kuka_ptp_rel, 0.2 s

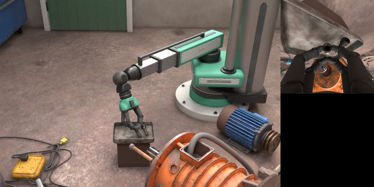R joints -46 109 109 29 -87 -169, 460 591 209, -32 37 -87, -82 -57 5, 15, tips 18 -15 145, 18 16 145, -18 6 145, -18 -4 146. Torso joints 94. Camera 349 1907 1184, 6 -86 -51, -100 -6 -1

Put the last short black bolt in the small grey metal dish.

PTP_REL {A1 -1.49, A2 0.5, A3 0.5, A4 -5.26, A5 0.26, A6 0.06}
GRIP(0.3)
